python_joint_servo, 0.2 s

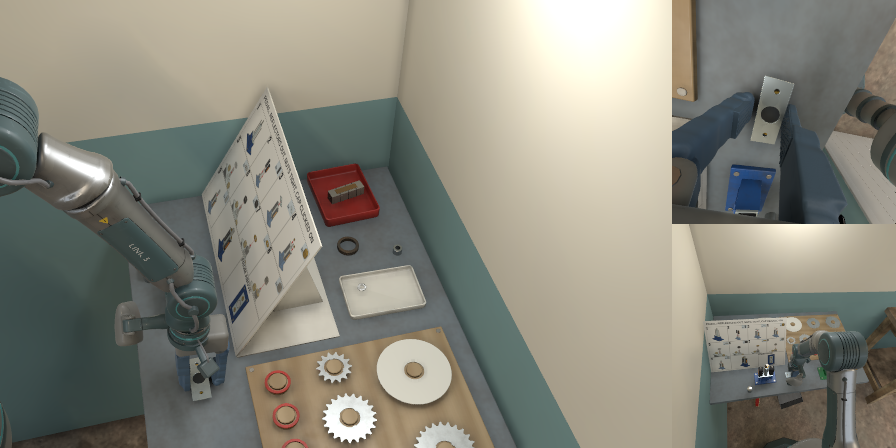R joints -21 42 113 -1 31 -91, 471 165 14, -10 -5 -99, -92 -38 11, 38. Torso joints 244. Base. Camera 767 -478 1145, -6 68 -73, 99 13 4
arm.servo_j([-0.362, 0.733, 1.975, -0.017, 0.538, -1.583])
arm.gripper.move(0.038)
torso.move(0.244)
base.move(0.000, 0.000, 0.000)

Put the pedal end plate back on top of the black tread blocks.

arm.servo_j([-0.362, 0.734, 1.974, -0.018, 0.539, -1.581])
arm.gripper.move(0.026)
